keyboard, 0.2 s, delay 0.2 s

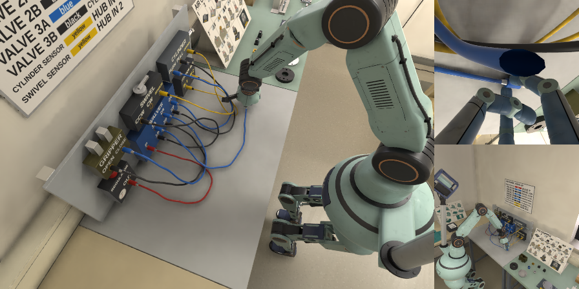R 129 772 657, 8 94 32, 21 -33 92, 22, tips 0 29 103, 12 7 146, -12 7 146. Base. Camera 787, 1 86 51, 100 -1 0

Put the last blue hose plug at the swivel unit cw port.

> x7 index -4 3 -3 middle 4 3 -4
